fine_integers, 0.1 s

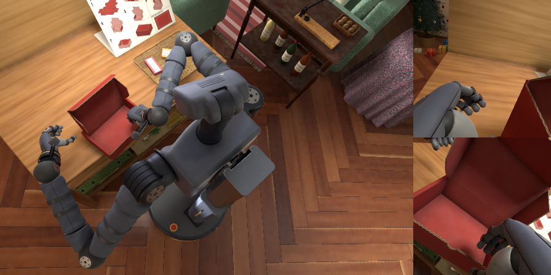R 346 76 885, 0 0 -100, 98 20 0, 33, tips 15 23 125, 21 71 125, 4 71 125, -12 72 122, -28 73 109. L 464 322 930, 24 -70 -67, -94 -33 0, 50, tips 15 -15 124, 21 -80 126, 4 -79 125, -12 -80 122, -28 -81 109. Base. Camera -91 286 1917, 18 -36 -91, -66 -73 16
34605,7624,88462,19879,24291,43,3257,1524,2319,12466,2072,7071,12520,380,7080,12547,-1205,7154,12188,-2752,7320,10943,46449,32217,92958,20415,-14477,9066,4961,1471,-1480,12391,2090,-7952,12567,379,-7929,12502,-1226,-7976,12175,-2789,-8145,10942,0,0,0

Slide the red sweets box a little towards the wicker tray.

34556,7560,85550,19877,24294,41,2232,1524,2919,12466,2072,6671,12520,380,6580,12547,-1205,6554,12188,-2752,6820,10943,46466,32235,92930,20413,-14480,9069,4976,1491,-1495,12394,2099,-8018,12561,376,-7931,12498,-1224,-7990,12177,-2784,-8161,10939,1,2,-1
